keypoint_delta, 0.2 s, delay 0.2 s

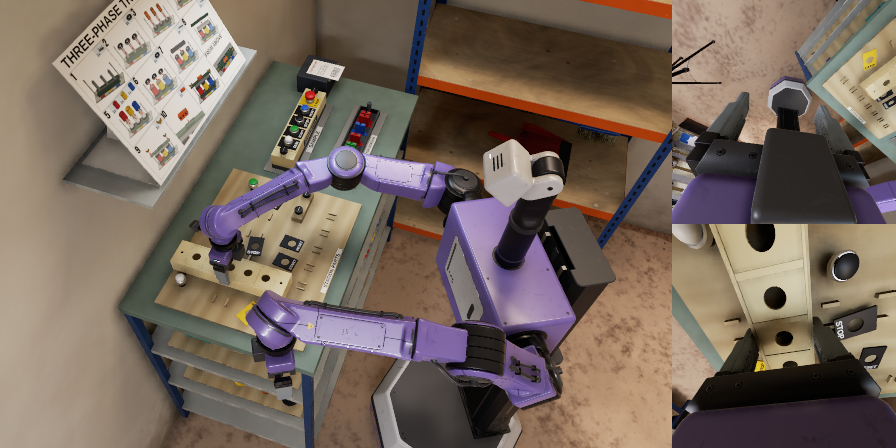R -246 1343 831, 0 100 0, 32 0 95, 72. L -78 1077 444, 0 100 0, -18 0 98, 94. Base. Camera 1397, 2 81 59, 100 -3 0

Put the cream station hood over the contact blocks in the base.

R524408536494500516503500486 L501500500500499500500499500 B500500500
